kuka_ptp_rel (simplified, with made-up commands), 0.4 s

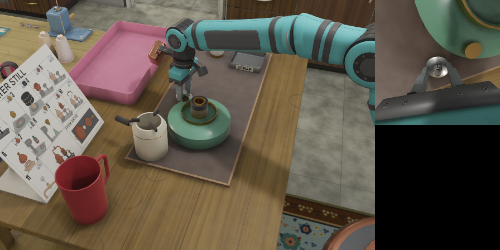R joints -16 26 83 0 71 -5, 868 227 42, 0 0 -100, -35 94 0, 42. Base. Camera 58 835 857, 58 -44 -69, -61 -79 -1

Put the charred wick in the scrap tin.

PTP_REL {A1 -0.11, A2 -1.50, A3 -4.38, A4 0.00, A5 5.87, A6 0.11}
